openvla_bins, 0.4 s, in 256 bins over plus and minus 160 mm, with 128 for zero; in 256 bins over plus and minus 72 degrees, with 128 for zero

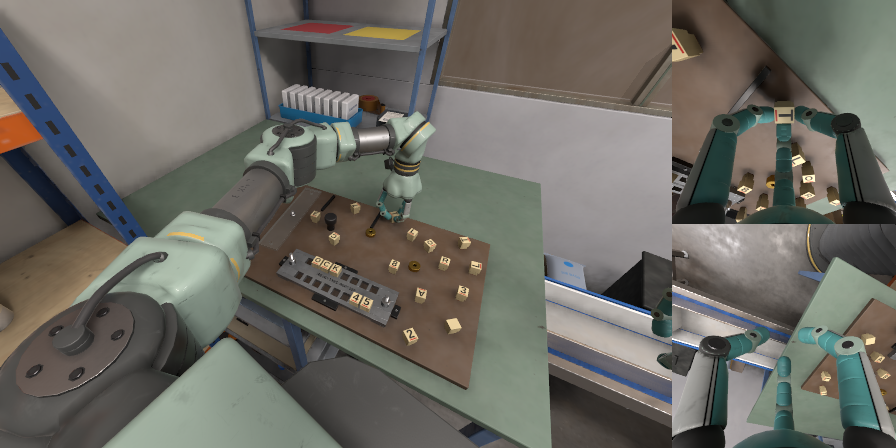R 445 161 340, 0 73 69, -82 -39 42, 38, tips 0 -27 147, 23 14 147, -23 14 147. L 167 -21 739, 0 73 69, 70 -49 51, 14, tips 0 21 146, 17 -10 146, -5 -3 145. Base. Head 38 43. Camera 1435, 0 -73 -69

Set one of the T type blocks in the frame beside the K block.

128 128 128 128 128 128 69 128 128 128 128 128 128 128 128 128 127 120 120 128 128 128 0 128 128 128 128 128 128 128 128 128 128 128 128 128 128
